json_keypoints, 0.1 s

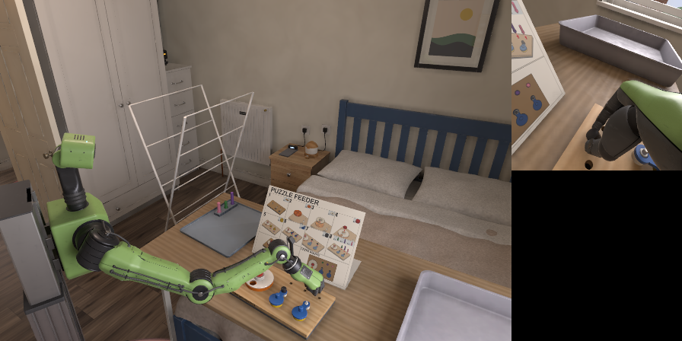R 705 -460 46, 27 14 -95, 46 -89 0, 6, tips 15 32 125, 16 62 125, 6 44 67, -10 42 59. Base. Camera 32 -1176 995, 47 77 -44, 85 -53 -2
{"arm": {"points": [672.0, -475.9, 160.1, 698.7, -447.8, 45.8, 710.9, -471.3, 45.9], "thumb": [15.3, 31.6, 124.7], "index": [15.6, 61.9, 125.4], "middle": [6.3, 44.1, 66.6], "ring": [-9.8, 42.2, 58.6]}, "base": [0.0, 0.0, 0.000]}

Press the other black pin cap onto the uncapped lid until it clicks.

{"arm": {"points": [659.6, -476.3, 154.8, 701.8, -449.9, 45.2, 709.1, -468.5, 45.4], "thumb": [16.6, 38.4, 122.4], "index": [16.3, 56.4, 123.7], "middle": [6.2, 44.1, 66.4], "ring": [-9.8, 42.2, 58.5]}}
